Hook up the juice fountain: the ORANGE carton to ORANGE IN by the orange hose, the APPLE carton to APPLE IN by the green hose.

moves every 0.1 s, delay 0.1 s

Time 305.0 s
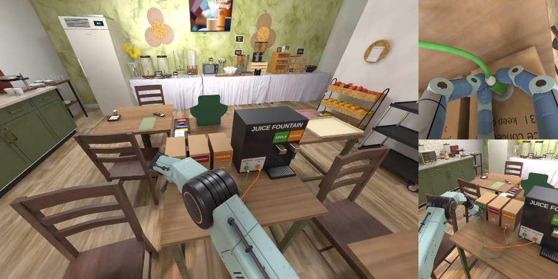C534 R455659387513587547437471572007t500492644i517510646m493499642e500570298

hold
Ri464478470
Rm527489476
Rt500519488i471482480m522491483
R501499498t500507496i489493495m508497495
R501497497t500499500i501500500m499500500
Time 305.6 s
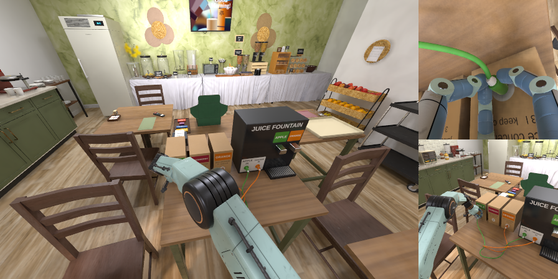C534 R455659387513587547437470572008t500492644i518511647m492500642e500570298

R501490494499500499500t500497500i502501500m498501500
R503481490t500495500i503502499m496502500
R510470488498500501500t500481501i513507498m484511502
R518464488497500501500t500475502i517509500m479516504
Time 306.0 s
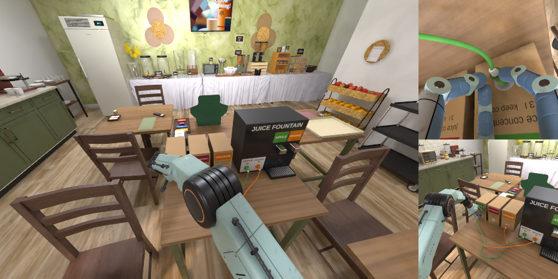C534 R458651383513588546437471572020t500485645i522513646m487503643e503562295

R527461489495500501500t500478502i511506500m481515504
R535460491493501501500m488510502
R540460493493501502500t500495500
R543462494493500502500
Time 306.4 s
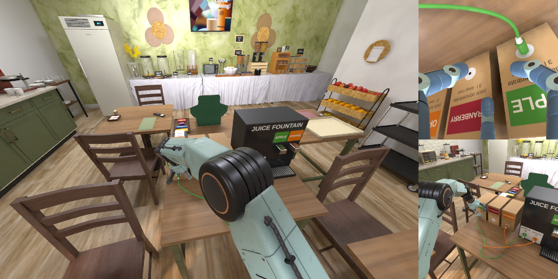C534 R471634379511591539438476574058t500463647i533519647m469517646e514546290

R546464496492500502500m499501500
R546466497492500502500m499501500
R546467498492500501500
R548467498492500501500
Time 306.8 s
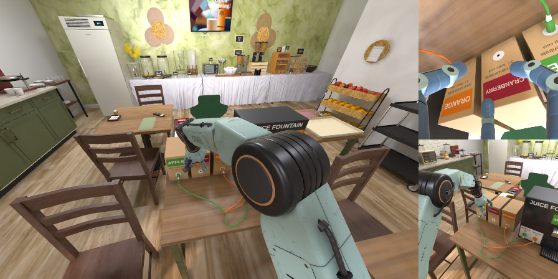C534 R491619377508595529438482576059t500463646i533519647m467519646e527536286

R546470499492501502500
R542473500493501502500
R537476501494500501500
R532481500495500501500
